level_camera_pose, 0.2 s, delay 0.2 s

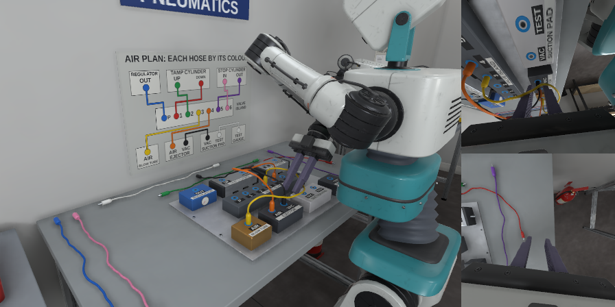R 486 290 1272, 0 100 0, 86 0 50, 36. L 184 378 774, -48 76 -45, 67 -1 -74, 27. Base. Camera 462, 0 33 94, 100 -1 0
R621573568500600500586500550036 L546594443452576455567499426027 B500500500

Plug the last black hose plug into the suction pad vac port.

L545582449473589463578498438036
